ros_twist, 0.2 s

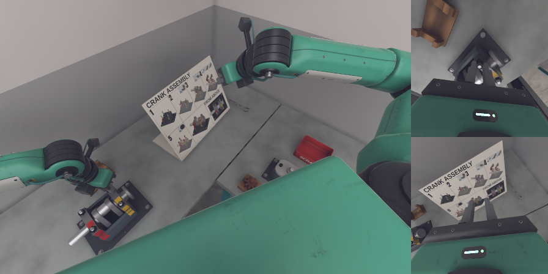R 534 -260 356, 69 11 -71, 16 -99 0, 25. L 421 206 127, 0 0 -100, -49 -87 0, 16. Base. Head -22 54. Camera 122 -27 684, 54 -22 -81, -37 -93 0

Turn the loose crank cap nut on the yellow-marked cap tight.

right_twist: {linear: {x: 0.000, y: 0.002, z: 0.000}, angular: {x: 0.00, y: 0.00, z: 0.00}}
right_gripper: {position: 0.025}
left_twist: {linear: {x: 0.002, y: 0.002, z: -0.001}, angular: {x: -0.02, y: 0.02, z: -2.18}}
left_gripper: {position: 0.000}
cmd_vel: {linear: {x: 0.000, y: 0.000}, angular: {z: 0.00}}
head: {pan: 0.00, tilt: 0.00}
